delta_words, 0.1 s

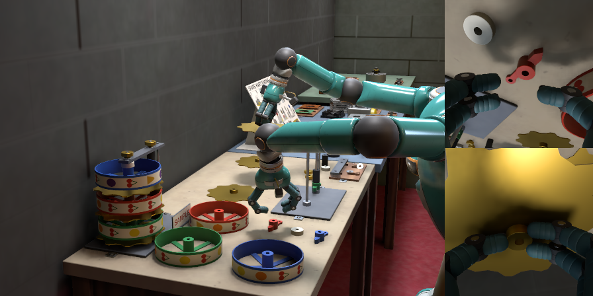R 132 409 1917, -30 95 4, -39 -9 -92, 17, tips 0 -18 129, 12 16 130, -12 15 131. L 135 547 1484, 10 93 34, -99 13 -6, 35, tips 0 27 130, 12 -25 130, -12 -26 130. Base. Camera 597, 0 24 97, 100 1 0

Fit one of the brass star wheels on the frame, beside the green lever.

R right 24 up 33 near 37 ccw 3 close 15t500516490i500487494m500484491 L up 1 open 1t500500500i500500500m500499501 B500500500
